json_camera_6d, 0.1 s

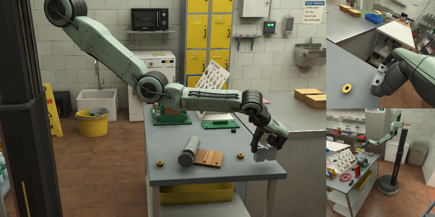R 400 152 1134, -4 83 56, 98 -7 17, 52, tips 19 7 149, 20 104 150, 8 53 77, -13 51 68. Base. Camera 1460, 0 -94 -33
{"arm": {"position": [0.400, 0.152, 1.134], "rotation": [-0.181, -0.555, 0.812, 0.983, -0.067, 0.173], "gripper": 0.052, "thumb": [0.019, 0.007, 0.149], "index": [0.020, 0.104, 0.150], "middle": [0.008, 0.053, 0.077], "ring": [-0.013, 0.051, 0.068]}, "base": [0.000, 0.000, 0.000]}

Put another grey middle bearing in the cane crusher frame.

{"arm": {"position": [0.372, 0.145, 1.134], "rotation": [-0.181, -0.556, 0.811, 0.982, -0.066, 0.175], "gripper": 0.038, "thumb": [0.021, 0.030, 0.148], "index": [0.022, 0.082, 0.149], "middle": [0.008, 0.054, 0.076], "ring": [-0.013, 0.051, 0.067]}, "base": [0.000, 0.000, 0.000]}
